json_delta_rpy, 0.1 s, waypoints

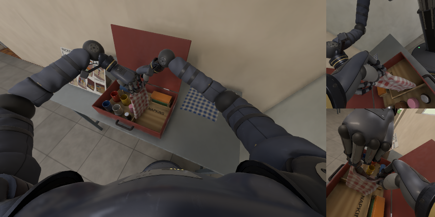R 570 93 270, -9 19 -98, 52 85 12, 0, tips 14 40 125, 25 48 125, 6 50 126, -10 43 56, -22 42 51. L 490 131 304, 0 -15 -99, 45 89 -13, 0, tips 14 -41 124, 25 -48 125, 6 -42 123, -10 -43 56, -22 -42 51. Base. Head -3 58. Camera 119 -3 727, 53 -3 -85, -5 -100 0

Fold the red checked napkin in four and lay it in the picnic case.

{"right": {"position": {"x": 6.5, "y": 12.8, "z": -0.6}, "rotation": {"roll": 1.0, "pitch": 0.0, "yaw": 0.1}, "thumb": {"thumb_x": 5.4, "thumb_y": 37.0, "thumb_z": -19.9}, "index": {"index_x": -7.9, "index_y": -17.7, "index_z": -8.6}, "middle": {"middle_x": -1.9, "middle_y": -19.3, "middle_z": -12.1}, "ring": {"ring_x": 0.3, "ring_y": -0.4, "ring_z": 0.2}, "little": {"little_x": 0.7, "little_y": -0.9, "little_z": 0.6}}, "left": {"position": {"x": 6.6, "y": 11.1, "z": 1.6}, "rotation": {"roll": -0.5, "pitch": 0.6, "yaw": 0.1}, "thumb": {"thumb_x": 5.0, "thumb_y": -32.0, "thumb_z": -17.1}, "index": {"index_x": -6.7, "index_y": 16.5, "index_z": -8.7}, "middle": {"middle_x": -1.9, "middle_y": 11.1, "middle_z": -7.7}, "ring": {"ring_x": 0.5, "ring_y": 1.3, "ring_z": 0.7}, "little": {"little_x": 0.5, "little_y": 0.2, "little_z": 0.6}}, "base": {"forward": -0.1, "left": 0.0, "turn_left": 0.0}, "head": {"pan": 0.0, "tilt": -0.1}}
